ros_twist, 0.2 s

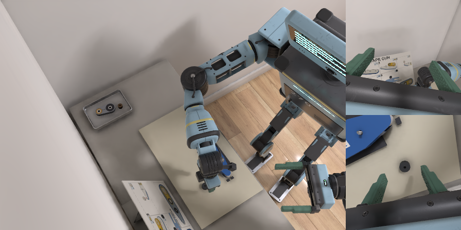R 542 -101 80, -1 1 -100, 39 92 0, 68. L 515 119 480, 72 -69 -7, -69 -71 -11, 110. Base. Camera 911 126 1444, -31 -34 -89, -73 69 -2

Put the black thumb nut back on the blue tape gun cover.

right_twist: {linear: {x: 0.015, y: 0.004, z: -0.081}, angular: {x: -0.03, y: -0.03, z: 0.19}}
right_gripper: {position: 0.068}
left_twist: {linear: {x: 0.000, y: 0.000, z: 0.000}, angular: {x: 0.00, y: 0.00, z: 0.00}}
left_gripper: {position: 0.110}
cmd_vel: {linear: {x: 0.000, y: 0.000}, angular: {z: 0.00}}
